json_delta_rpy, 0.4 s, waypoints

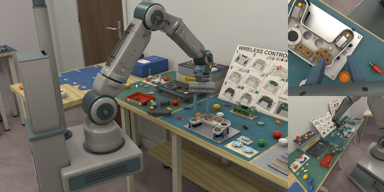R 516 -3 70, -21 -27 -94, -78 62 -1, 42. Base. Camera -228 -1049 649, 38 85 -37, 90 -43 -5

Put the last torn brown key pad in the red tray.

{"arm": {"position": {"x": 12.0, "y": -35.0, "z": -7.8}, "rotation": {"roll": -0.2, "pitch": 0.0, "yaw": 6.5}}}
